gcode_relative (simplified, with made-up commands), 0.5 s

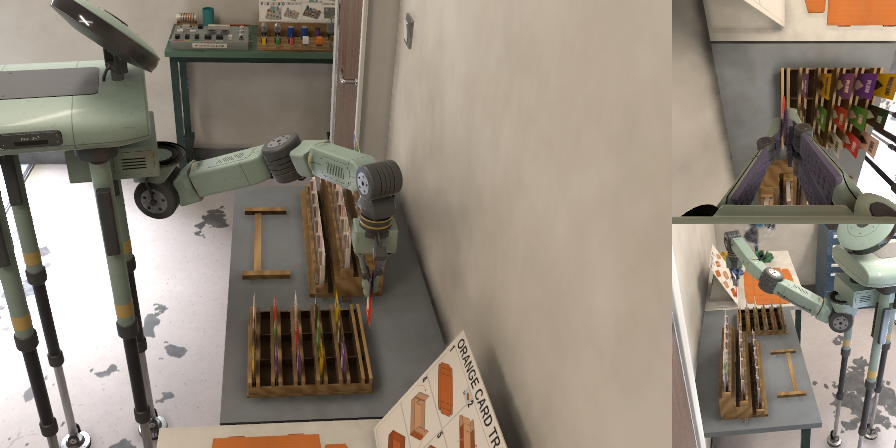R 622 -493 232, 0 -1 -100, -98 18 0, 4. Base. Camera 222 -1566 1108, 24 81 -54, 97 -26 4

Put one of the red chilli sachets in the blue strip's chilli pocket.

G91 G1 X39.4 Y129.0 Z35.1 A-1.5 B0.0 C0.5 S0.0
